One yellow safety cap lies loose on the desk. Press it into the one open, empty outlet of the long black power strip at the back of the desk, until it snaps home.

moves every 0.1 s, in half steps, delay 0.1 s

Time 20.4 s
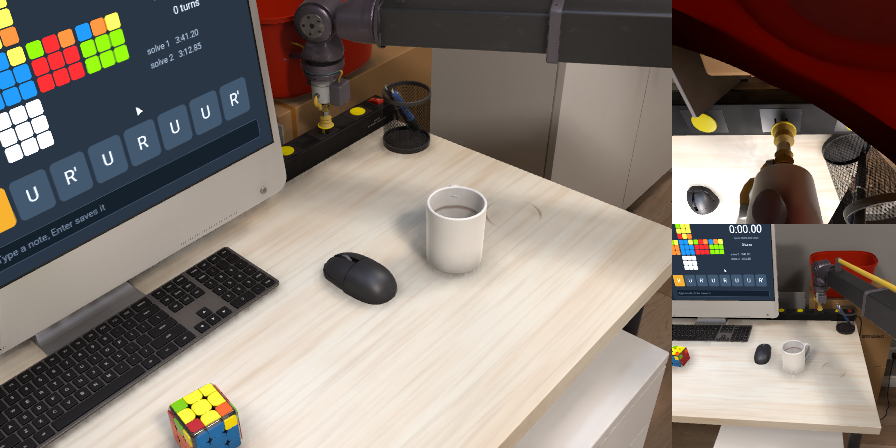C536 R490663544500600500551500586000e513614536

R499506499
R496506498
R495508497
R492508497
R489508497
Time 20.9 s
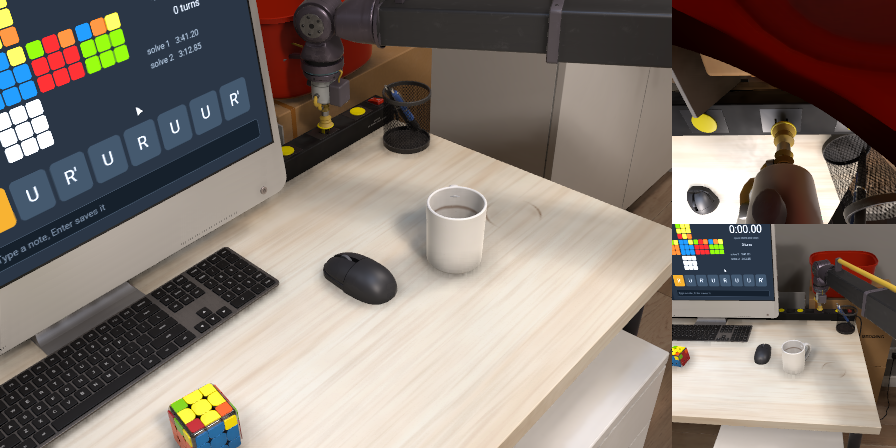C536 R490663544500600500551500586000e513614536

R487506498
R489508499
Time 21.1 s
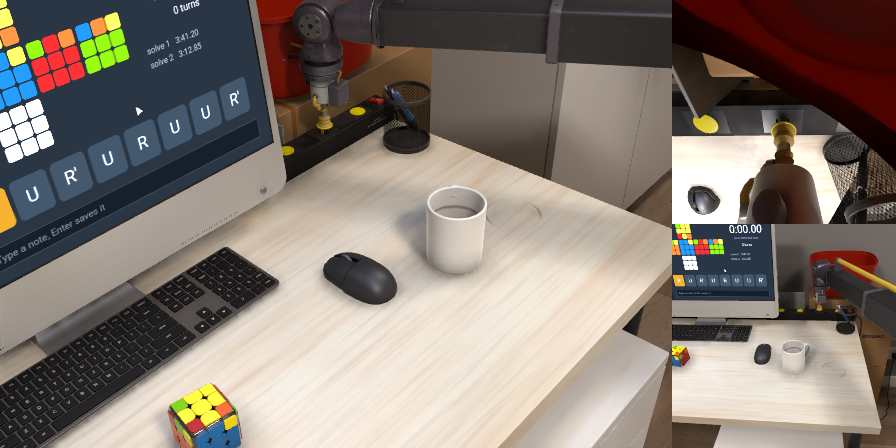C536 R489663544500600500551500586000e513614536

R491508502
R494508503
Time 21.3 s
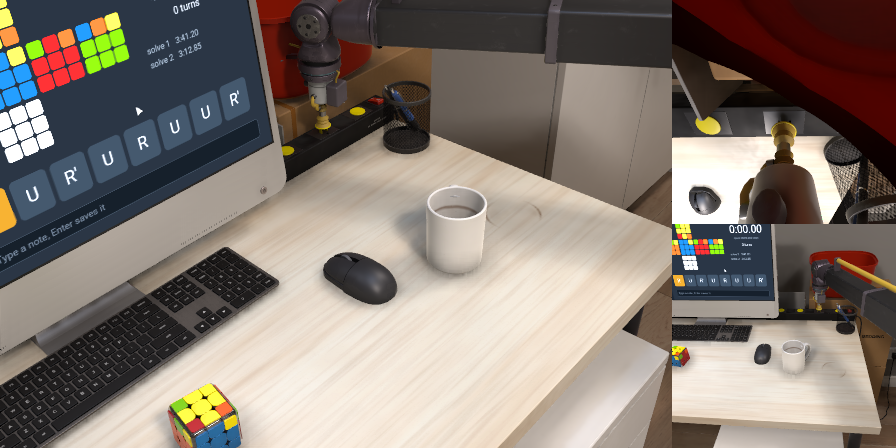C536 R488663544500600500551500586000e512614536

R496508498
R499506496
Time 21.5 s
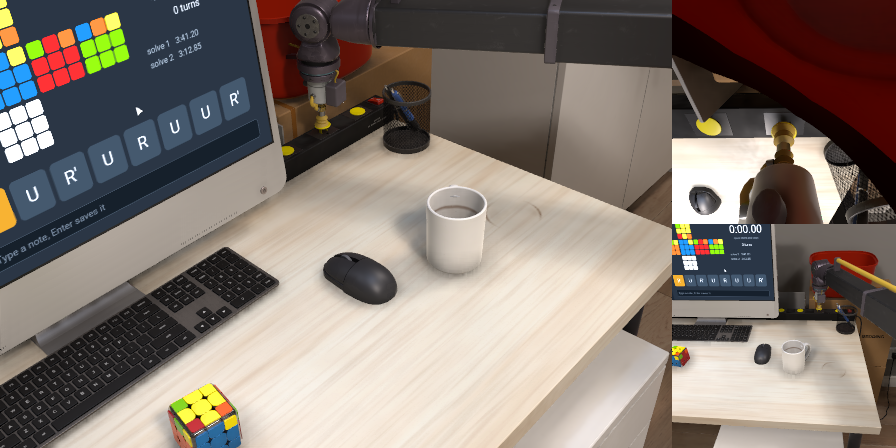C536 R488663544500600500551500586000e512614537

R499508496
R500508497
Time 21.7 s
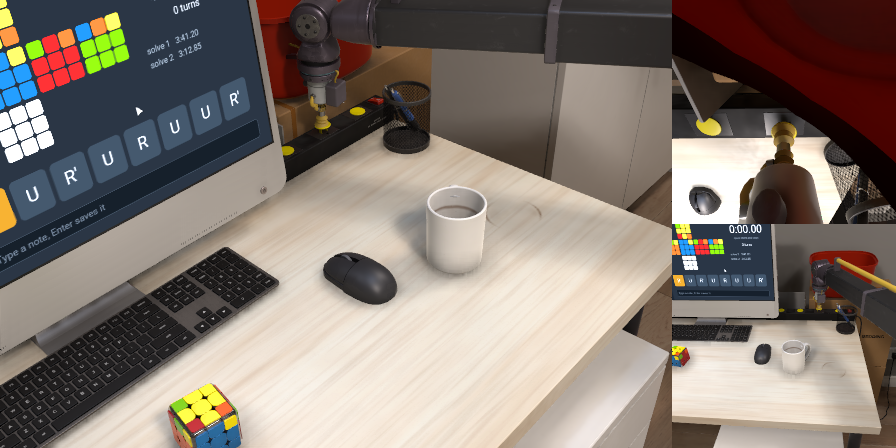C536 R488663544500600500551500586000e512614536

hold
R500506500
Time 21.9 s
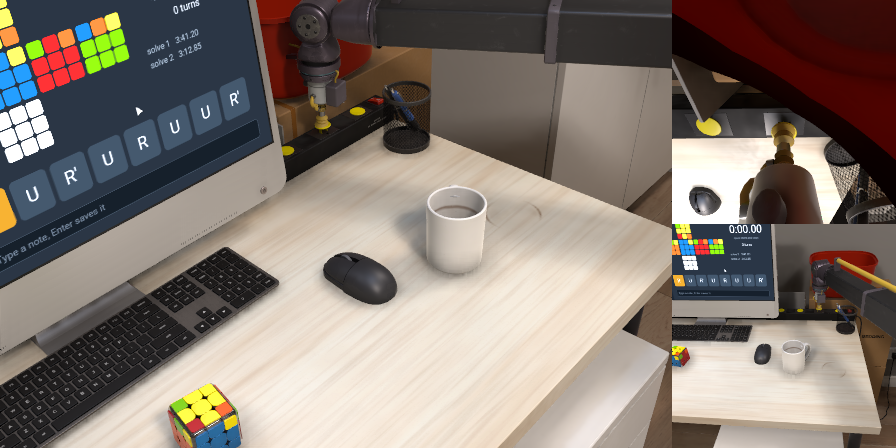C536 R488663544500600500551500586000e512614536

R503506500
R504508502
R504508502
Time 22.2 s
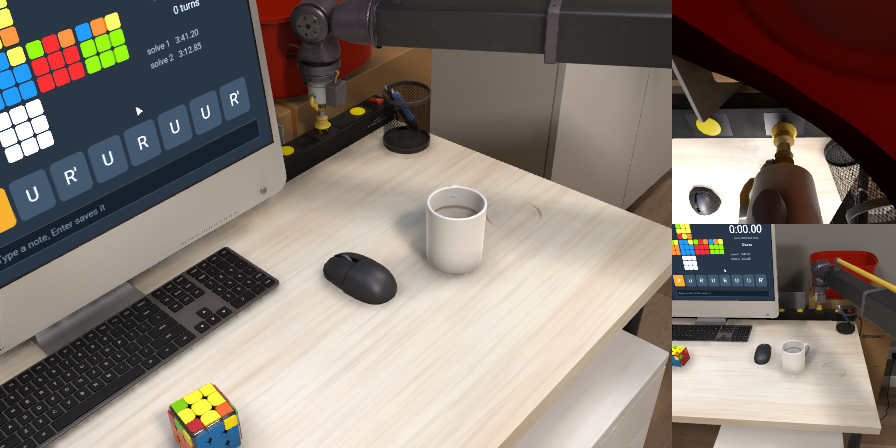C536 R488663544500600500551500586000e512614537

R507506502
R510506502
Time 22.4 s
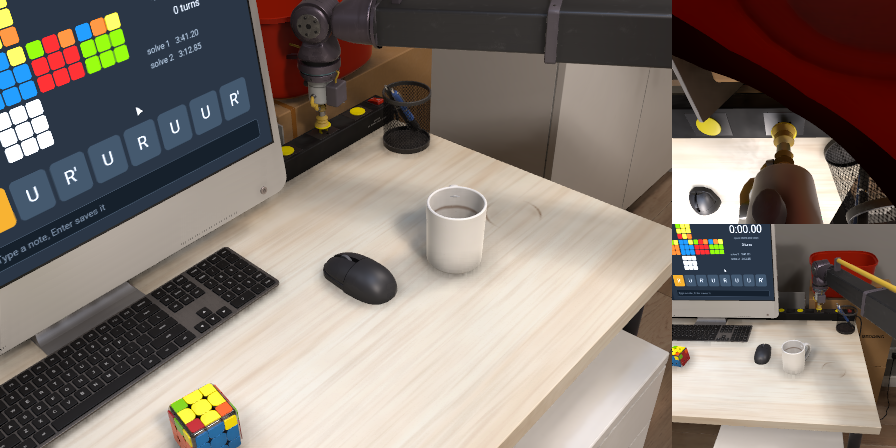C536 R488663544499600500551501586000e512614537

R510508502
R508508503
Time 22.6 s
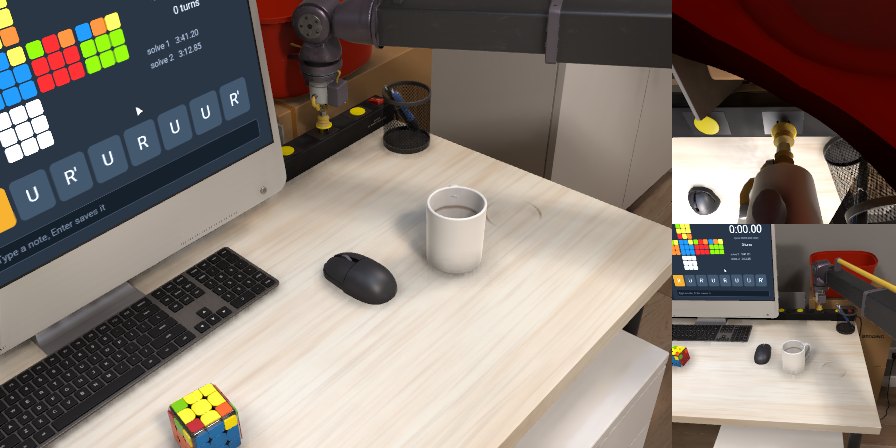C536 R489663544499600500551501586000e513614537

hold
R505506503
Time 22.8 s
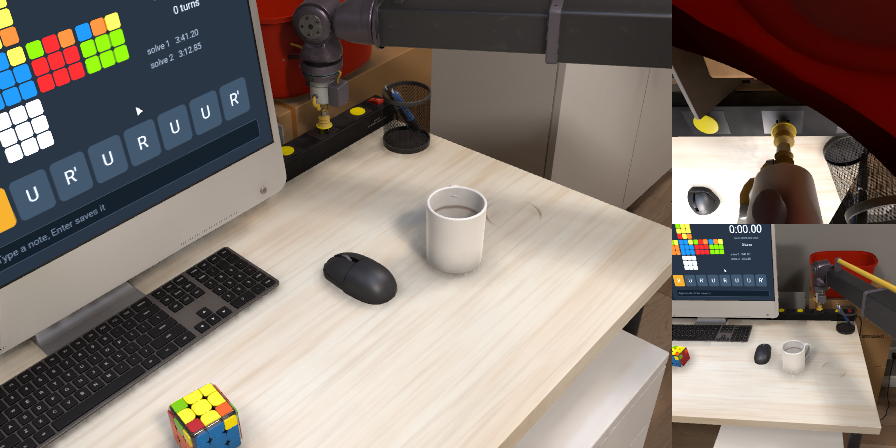C536 R489663544499600500551500586000e513614536

R503508503
hold
hold
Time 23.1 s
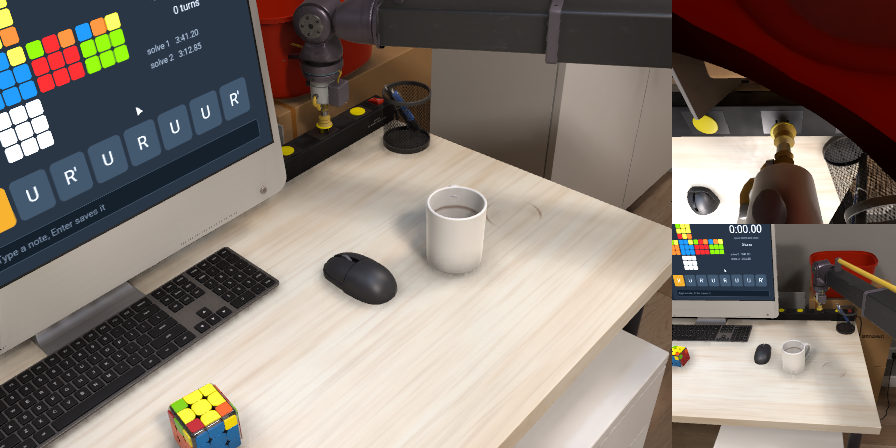C536 R489663544499600500551500586000e513614537

R500506503501504499500
hold
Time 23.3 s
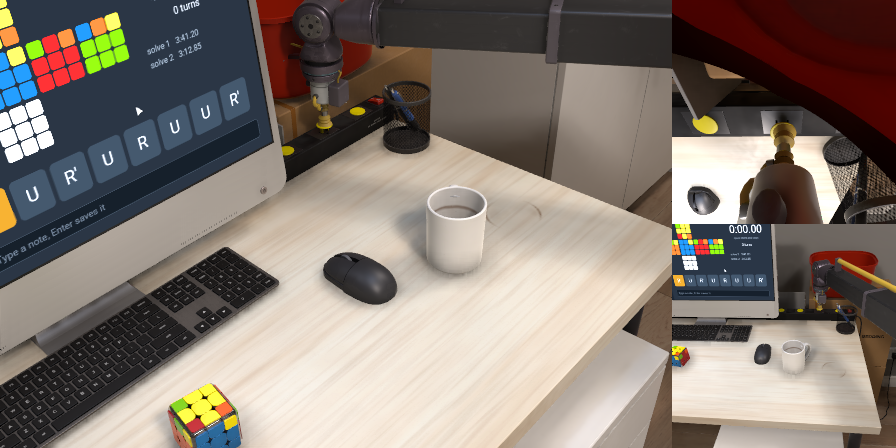C536 R489663544500600500551500586000e513614537

R500508503500500500500
R500508503500494500500
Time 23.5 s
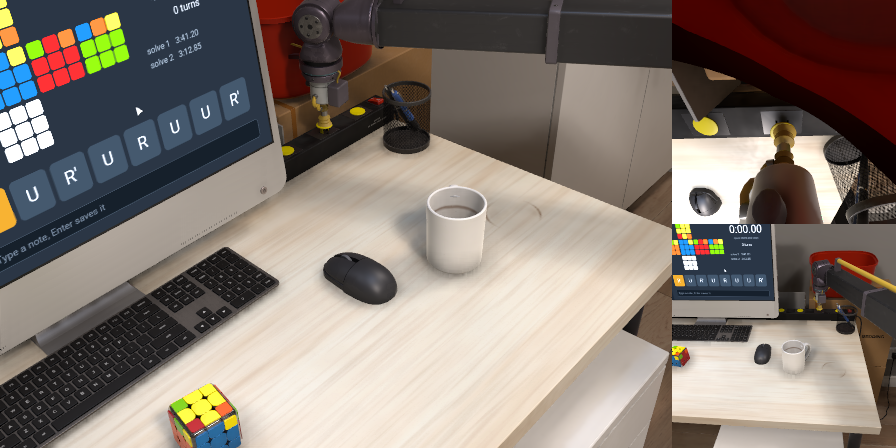C536 R489663544500600500552500585000e513614536

R498508504500494500500
R497506503
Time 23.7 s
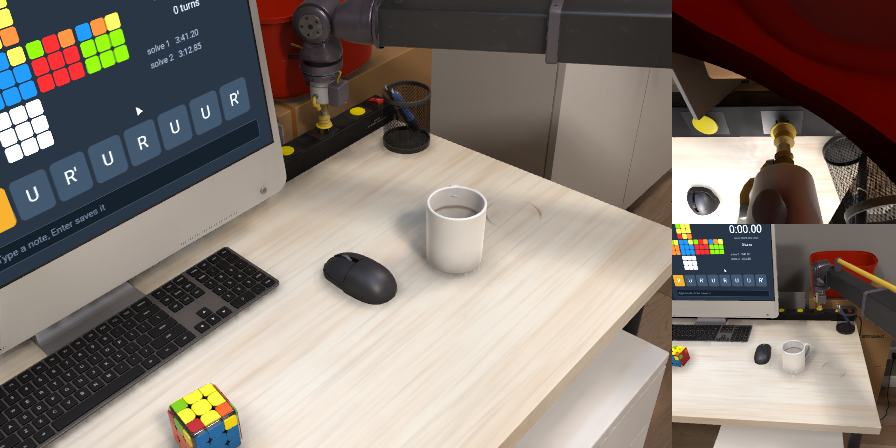C536 R489663544500600500550500587000e513614537

R496508504500504500500
R497508503500508500500
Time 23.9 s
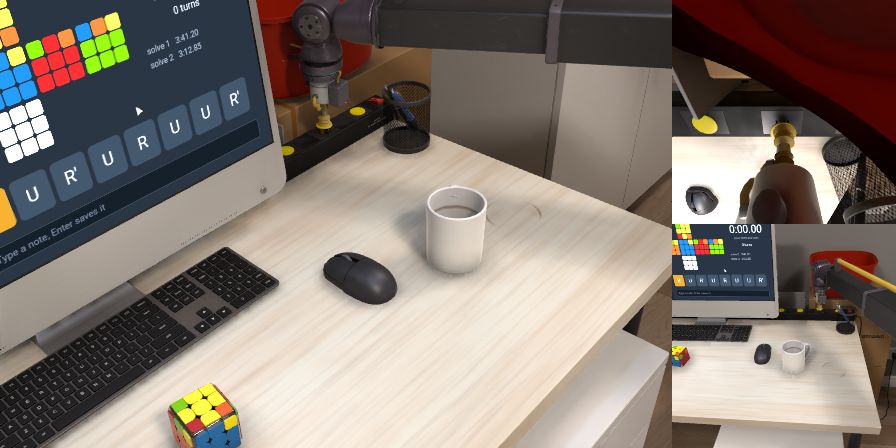C536 R489663544500600500550500587000e513614537

R497508503500504500500
R497506503500496500500
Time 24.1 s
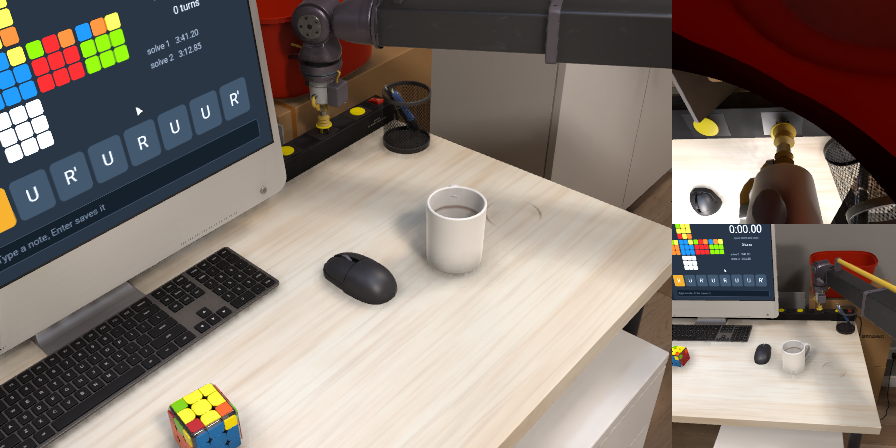C536 R489663544500600500552500585000e512614537

R499506501500492500500
R499508501500496500500
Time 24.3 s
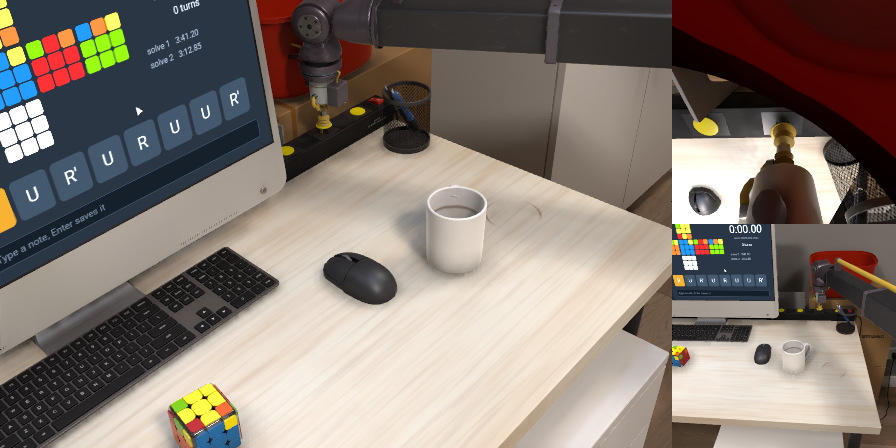C536 R489663544500600500550500586000e512614537

R499508499500504500500
R499508499500508500500
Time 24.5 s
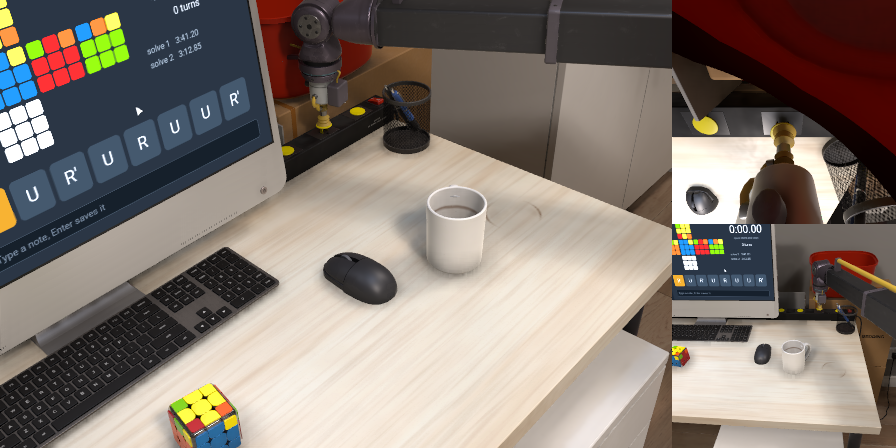C536 R489663544500600500550500587000e512614537

R499506499500504500500
R499506499500496500500
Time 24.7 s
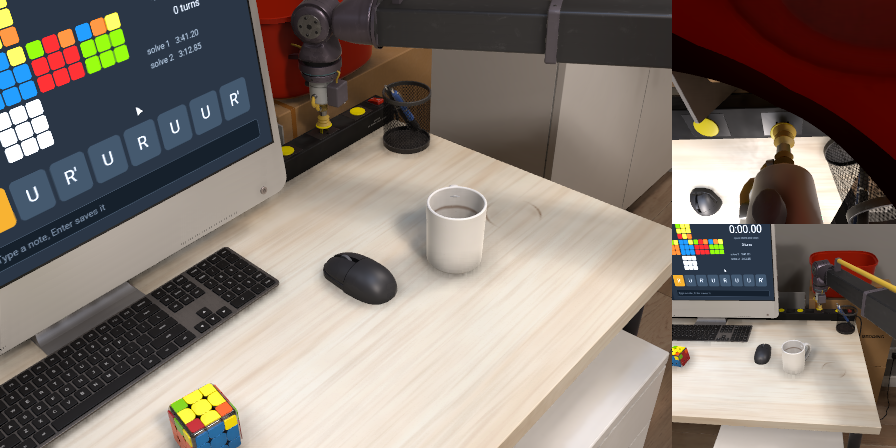C536 R489663544500600500552500585000e512614537

R499508496500492500500
hold
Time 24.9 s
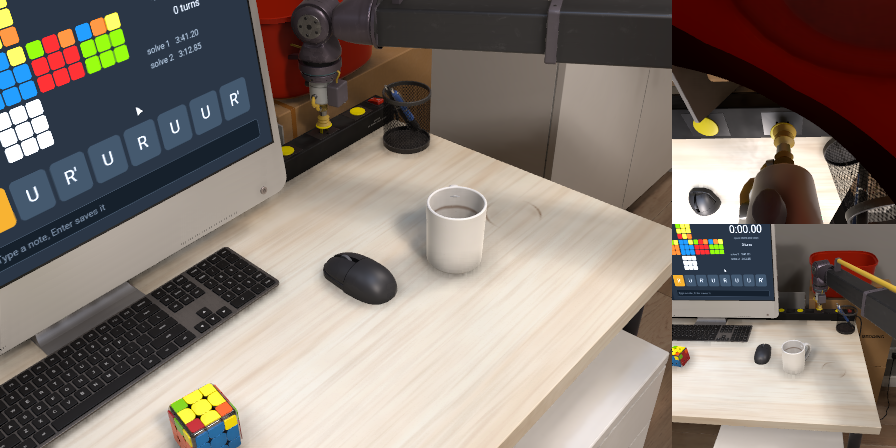C536 R489663544500600500551500586000e512614537

R497506494500502500500
R496508496500506500500
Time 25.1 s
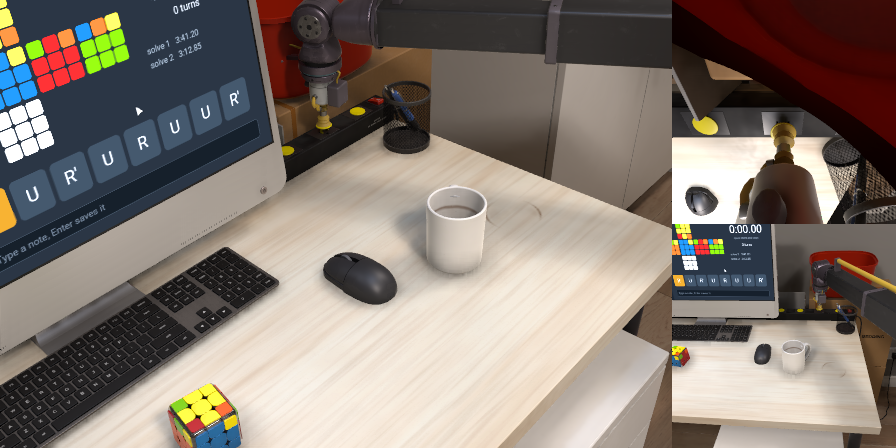C536 R489663544500600500550500587000e512614536

R497508497500506500500
R496506498500500500500
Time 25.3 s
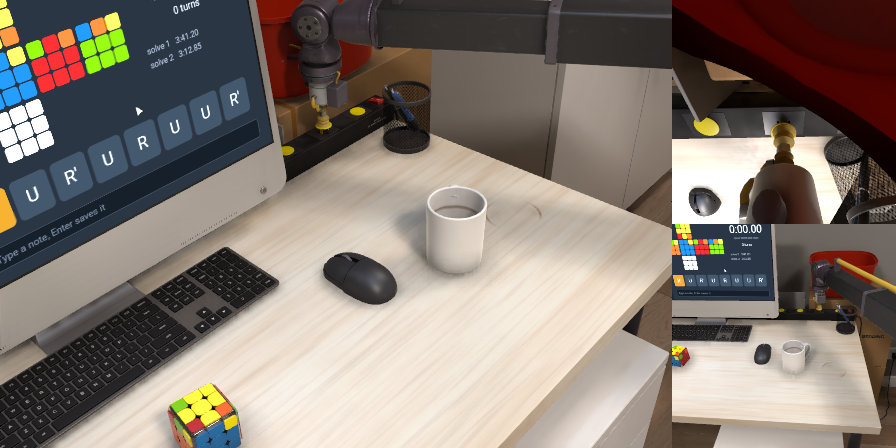C536 R489663544500600500552500586000e512614536

R497506500500494500500
R497508500500494500500
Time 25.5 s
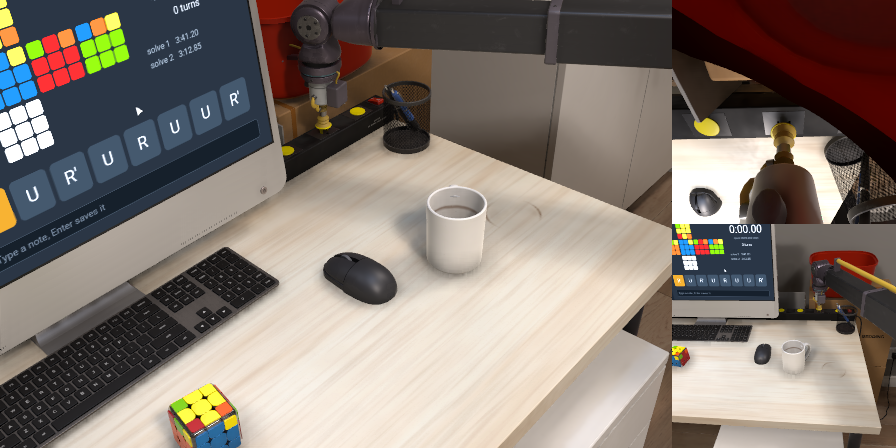C536 R489663544500600500551500586000e512614536

R499508501500500500500
R499508501500506500500
